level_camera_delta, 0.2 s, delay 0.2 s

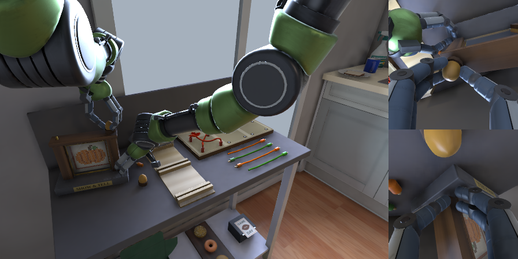R -233 472 592, -62 78 8, -34 -18 -92, 6, tips 0 -12 145, 12 11 146, -12 11 146. L -268 325 620, 16 99 -1, -99 16 6, 15, tips 0 16 144, 12 -16 146, -12 -17 146. Base. Camera 518, 0 48 88, 100 -1 0

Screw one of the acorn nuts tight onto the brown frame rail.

R503509498500500499504t500500500i500507504m500500500 L499499502501521500485t500472485i500524489m500527488 B500500500
